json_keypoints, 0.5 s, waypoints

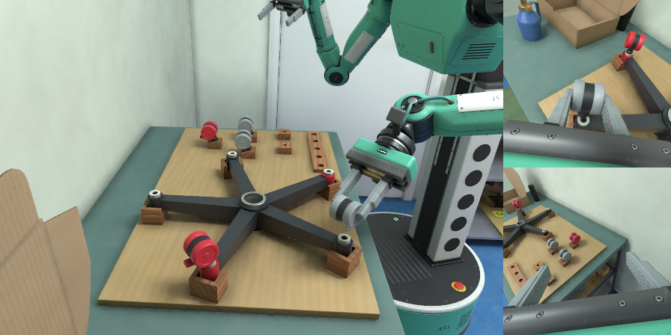R 487 -300 343, 75 49 -46, 57 -82 6, 110. L 584 537 156, 73 41 -55, 49 -87 -1, 41. Base. Camera 883 1048 537, -20 -85 -48, -97 23 1
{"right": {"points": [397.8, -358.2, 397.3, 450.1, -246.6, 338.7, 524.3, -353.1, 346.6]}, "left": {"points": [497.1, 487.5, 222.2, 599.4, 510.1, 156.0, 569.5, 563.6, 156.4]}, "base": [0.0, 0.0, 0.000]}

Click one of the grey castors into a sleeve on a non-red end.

{"right": {"points": [397.5, -358.8, 397.1, 450.0, -247.2, 338.6, 524.2, -353.7, 346.5]}, "left": {"points": [498.5, 485.1, 222.1, 598.2, 512.5, 156.0, 573.6, 556.4, 156.4]}, "base": [0.1, 0.0, 0.000]}
